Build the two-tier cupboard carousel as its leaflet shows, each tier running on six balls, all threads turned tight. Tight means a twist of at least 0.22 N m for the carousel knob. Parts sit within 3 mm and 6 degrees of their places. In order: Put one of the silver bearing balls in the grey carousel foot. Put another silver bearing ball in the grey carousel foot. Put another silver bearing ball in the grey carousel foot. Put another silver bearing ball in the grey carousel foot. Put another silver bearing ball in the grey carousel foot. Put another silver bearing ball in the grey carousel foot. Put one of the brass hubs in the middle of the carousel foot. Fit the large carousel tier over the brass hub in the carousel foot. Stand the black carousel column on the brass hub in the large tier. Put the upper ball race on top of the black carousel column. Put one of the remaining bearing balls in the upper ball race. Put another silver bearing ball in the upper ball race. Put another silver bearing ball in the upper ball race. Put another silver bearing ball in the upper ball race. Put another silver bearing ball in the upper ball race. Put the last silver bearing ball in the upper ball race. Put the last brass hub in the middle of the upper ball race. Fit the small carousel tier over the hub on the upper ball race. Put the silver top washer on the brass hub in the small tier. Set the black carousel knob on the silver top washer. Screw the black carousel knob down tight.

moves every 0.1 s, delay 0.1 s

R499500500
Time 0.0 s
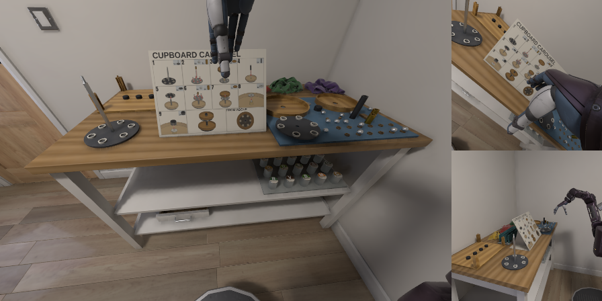C540 R499512321500600500485500599081t513490603i518589604m503590605r489590602l476588586e561484266 E491540

R499498500
R499494499e500494500
R498489499e500488500
R498483499e500482500
R499478500e500479500
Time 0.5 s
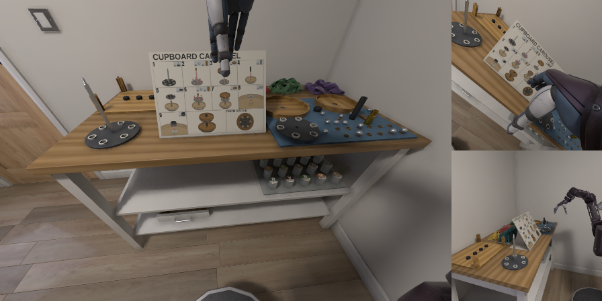C540 R499511321500600500485500599081t513490603i518589604m503590605r489590602l476588586e561484266 E491540

R499473500e499477500
R499472499e499477500
R499475499e500478500
R499477500e500478500
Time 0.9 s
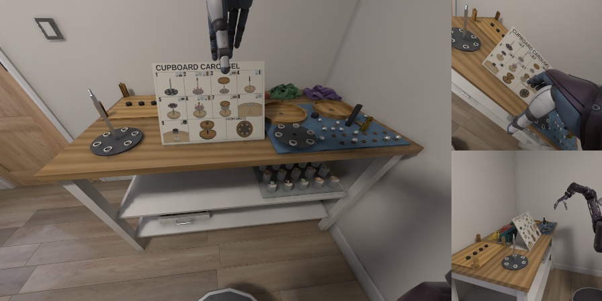C540 R499510321500600500485500599081t513490603i518589604m503590605r489590602l476588586e560484266 E491540

R499478500e500478500
R499479500e500478500
R499478499e500478500
R499479499e500478500
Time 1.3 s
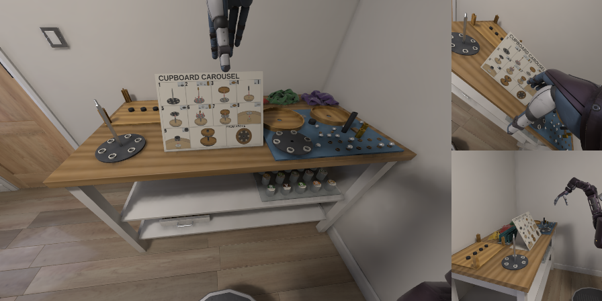C540 R499510321500600500485500599081t513490603i518589604m503590605r489590602l476588586e560484266 E491540

R498478499e500478500
R498478500e500478500
R498478500e500478500
R499479500e501478500
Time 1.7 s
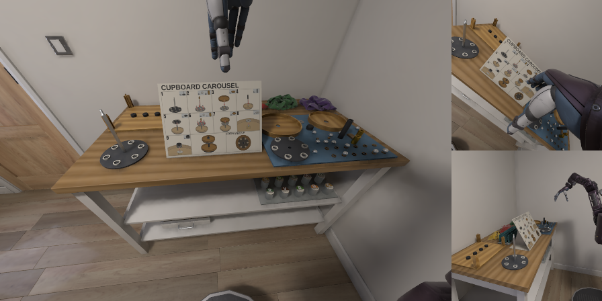C540 R499510321500600500485500599081t513490603i518589604m503590605r489590602l476588586e560483266 E491540

R499478499e501478500
R499477499e500478500
R499479499e500478500
R498478500e500478500
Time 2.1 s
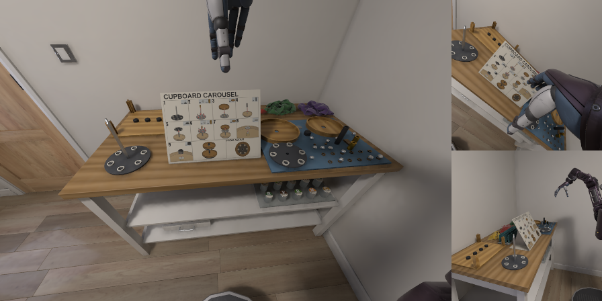C540 R499510321500600500485500599081t513490603i518589604m503590605r489590602l476588586e560484266 E491540

R499477500e500478500
R499479500e501478500
R499484499e502478500
R498491499e502485500
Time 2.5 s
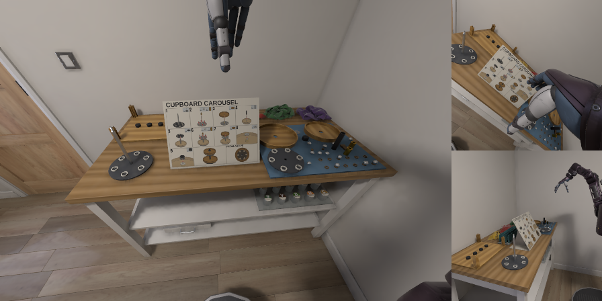C540 R499510321500600500485500599081t513490603i518589604m503590605r489590602l476588586e560484266 E491540

hold
R499499500
hold
hold
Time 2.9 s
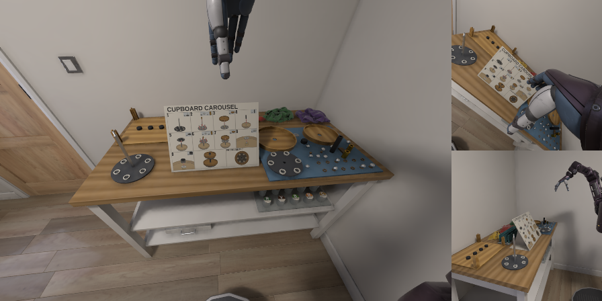C540 R499512321500600500485500599081t513490603i518589604m503590605r489590602l476588586e561484266 E491540

hold
B501501500
B507504501
B517509503
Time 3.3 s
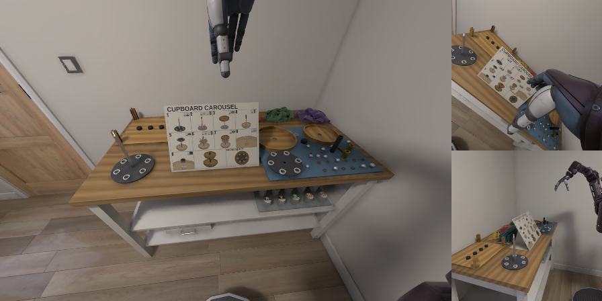C540 R499511321500600500485500599081t513490603i518589604m503590605r489590602l476588586e561484266 E491540

B528514506
B537520508
B545524509
B552528510
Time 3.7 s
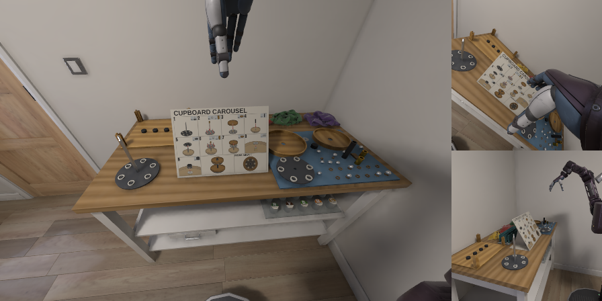C540 R499512321500600500485500599081t513490603i518589604m503590605r489590602l476588586e562484264 E491540

B556530511
B558531512
B558531512
B556530512
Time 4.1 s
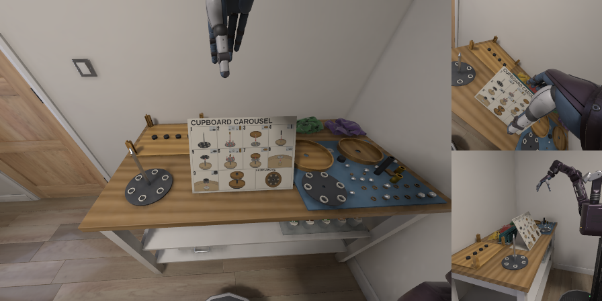C540 R499511321500600500485500599081t513490603i518589604m503590605r489590602l476588586e563484262 E491540

B552528511
B546525509
B539521507
B529515506
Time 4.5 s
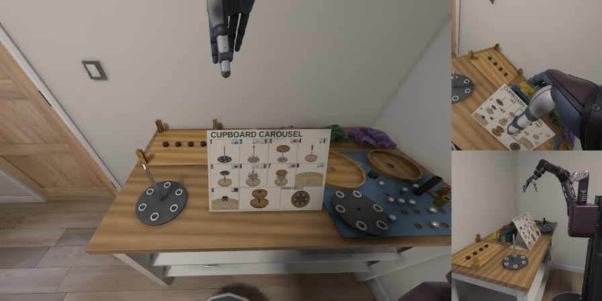C541 R499512321500600500485500599081t513490603i518589604m503590605r489590602l476588586e563484263 E491540

B519510504
B508505502
hold
hold
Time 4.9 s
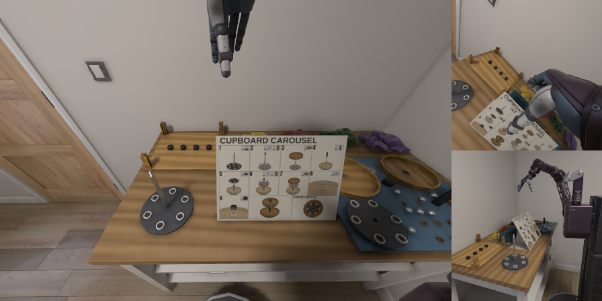C541 R499511321500600500485500599081t513490603i518589604m503590605r489590602l476588586e561484264 E491540

hold
hold
hold
hold
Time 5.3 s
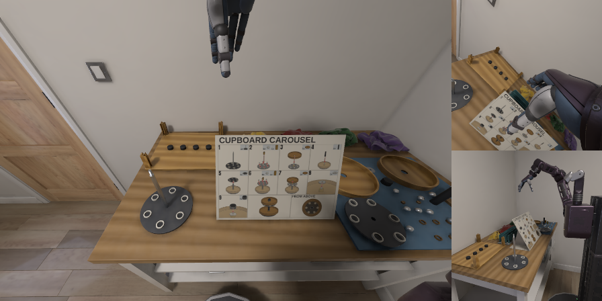C540 R499511321500600500485500599081t513490603i518589604m503590605r489590602l476588586e561484266 E491540

hold
E499501
E484507
E460519
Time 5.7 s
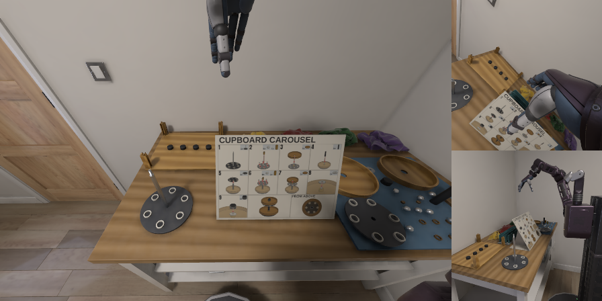C541 R499511321500600500485500599081t513490603i518589604m503590605r489590602l476588586e561484266 E491541

E437529
E431532
E448524
hold
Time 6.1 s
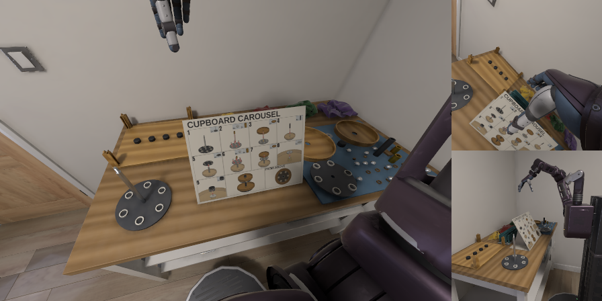C547 R477509319500600500461500592081t513490603i518589604m503590605r489590602l476588586e550482280 E477547

hold
hold
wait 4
R499499501
R498498505500498502500
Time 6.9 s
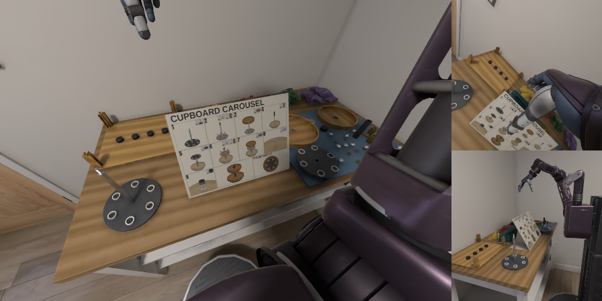C549 R471509318500600500455500590081t513490603i518589604m503590605r489590602l476588586e547481284 E474549

R497495512500495504500e505508516
R497491521501492507500e508515526
R499489532502491510500e510521533
R504488544503492513500e513528538
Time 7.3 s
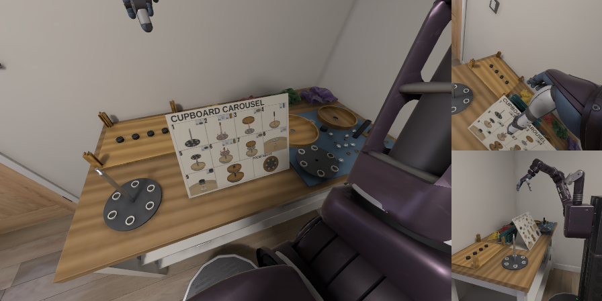C549 R470507323495600500450497587081t513490603i518589604m503590605r489590602l476588586e548484290 E474549

R513489557503494515500e517535542
R526493570504497516500e521543542
R542500583505502516500e525550540
R561511593506508515500e529556534
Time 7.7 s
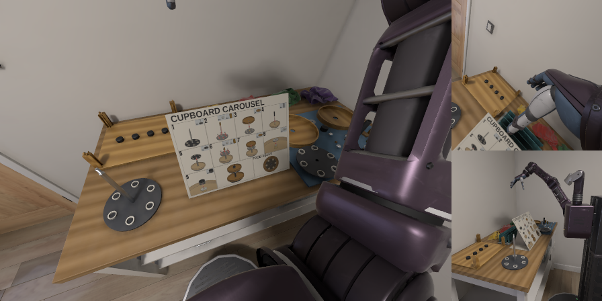C549 R475502345475597503444483581081t513490603i518589604m503590605r489590602l476588586e555497305 E474549

R582525598506514513500e533560527
R603540595506519509500e537561517
R622554584505523504500e540559507
R637564568503527498500e540553497
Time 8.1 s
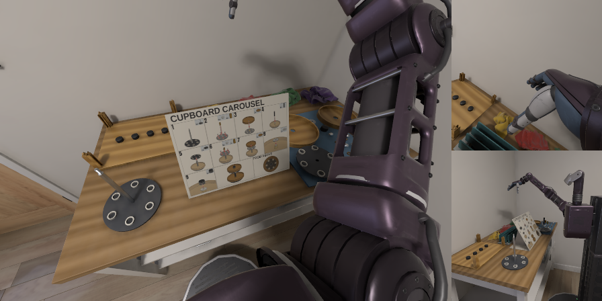C549 R505511383460590515463469587081t513490603i518589604m503590605r489590602l476588586e567520316 E474549

R645569547501528493500e539548488
R647569525499528489500e537541482
R639562504498526487500e534533480
R624551488496523486500e529522478
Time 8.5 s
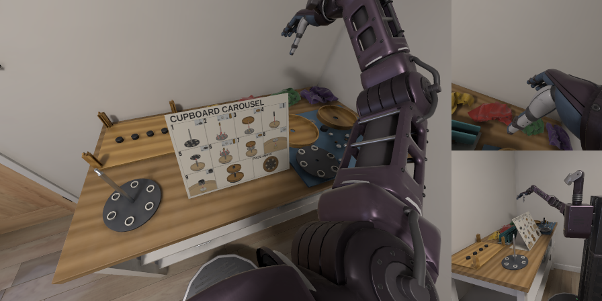C549 R562538405474592529494469595081t513490603i518589604m503590605r489590602l476588586e582539313 E474549

R607541479496520486500e525517479
R585529476496516488500
R561519479496511490500
R536510485497507494500
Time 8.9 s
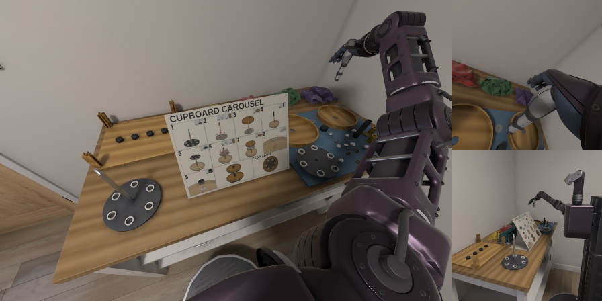C549 R606555399498596528515473595081t513490603i518589604m503590605r489590602l476588586e592547305 E474549

R514504493
hold
hold
hold
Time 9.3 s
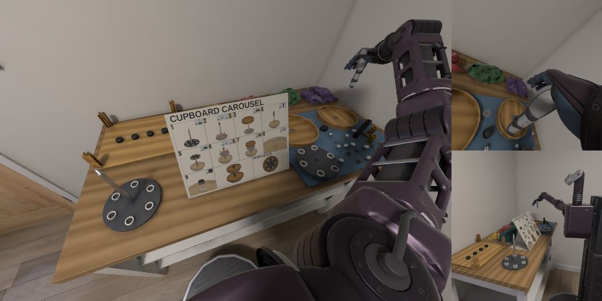C549 R617558396505597525520474595081t513490603i518589604m503590605r489590602l476588586e594547303 E474549

hold
R498499499
R497498498
hold
hold
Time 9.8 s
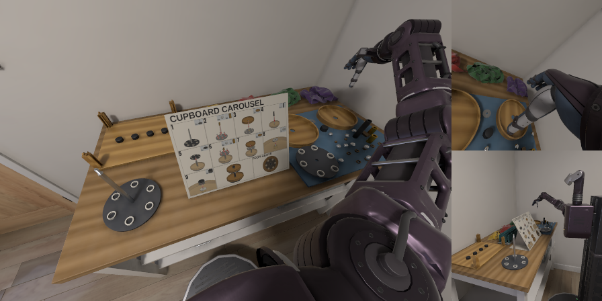C549 R616558396505597525520474595081t513490603i518589604m503590605r489590602l476588586e594547303 E474549

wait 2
Ri499500500m500490501r500495501l500499500
Ri497500500m500463490r500472499l501485506
Ri496500500m501450470r501448478l504459500
Ri496500500m502461461r502452460l506447479
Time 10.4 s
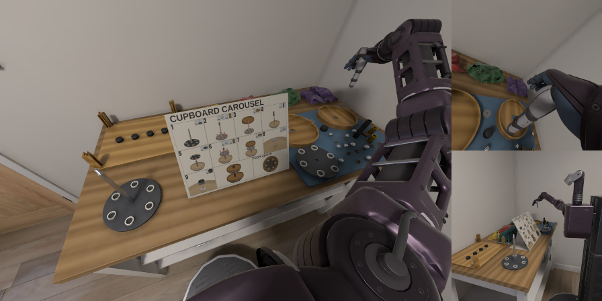C549 R616558395505597525520474595081t513490603i517589604m503577605r489582603l477585587e594547303 E474549

Rm502481469r501472457l504461462
Rl502484464
Rm500498494r500499492l500498481
Rm500499496r500500498l501500497
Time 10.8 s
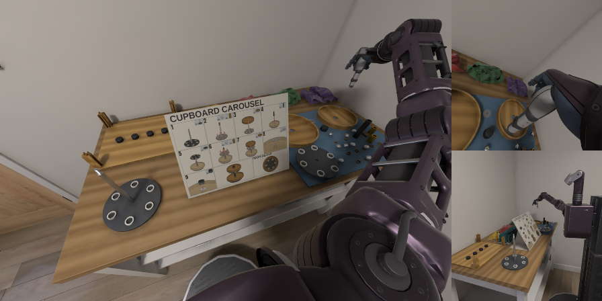C549 R616558395505597525520474595060t513489603i513588604m505537566r491534559l482533554e594547303 E474549

R499499497t500510501i500489501m500500497r500500497l501500498
R501497494t500512501i500488501
R505505489498503500500t500514501i500487501
R508522483496507500500t500512500i500490500l500500499
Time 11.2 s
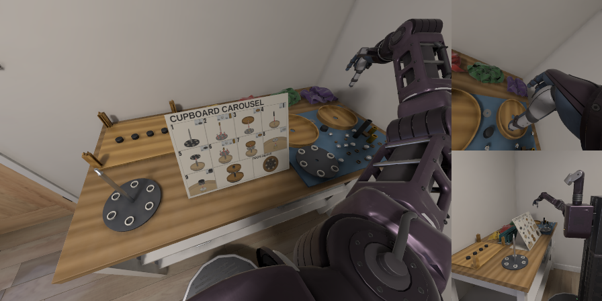C549 R616558395505597525520474595048t513497605i513579606m505537563r491534556l482533551e595547302 E474549

R510538479495511501500t500513500i500489500
R511547477494513502500t500513500i500490500
R511549477493513503500t500511500i500489500
R510549478493512503500t500508500i500495500
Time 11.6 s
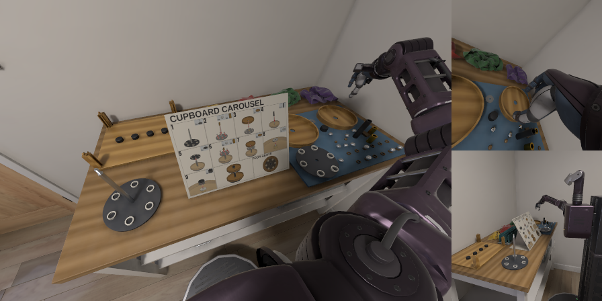C549 R621573386507598517535482592025t513513605i513565606m505537563r491534556l482533550e602549291 E474549

R510549479494513503500t500501500i500495500
R511549478494513503500t500503500
R511549478494513503500t500503499i500493499
R511547479494512504500t500502500i500499500
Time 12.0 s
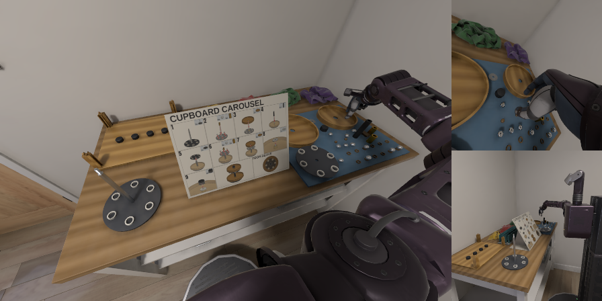C549 R625591378505600509549490586018t513518605i513560606m505537563r491534556l482533550e604548287 E474549

R509543482495510503500
R507537485496508503500
R505531488497506502500
R503524491
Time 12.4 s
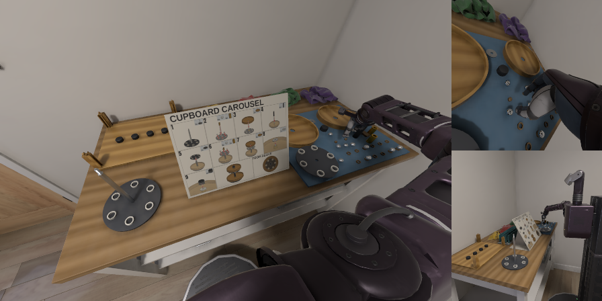C549 R629609371501600501562498579015t513520605i513558606m505537563r491534556l482533550e604549286 E474549

R501516495
R499508498
R499503499
hold
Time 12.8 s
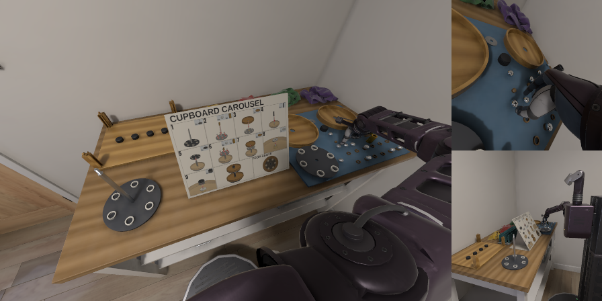C549 R630616369500600500564500577015t513520605i513558606m505537563r491534556l482533550e604550287 E474549

hold
R499507500
R499515500
R499519500
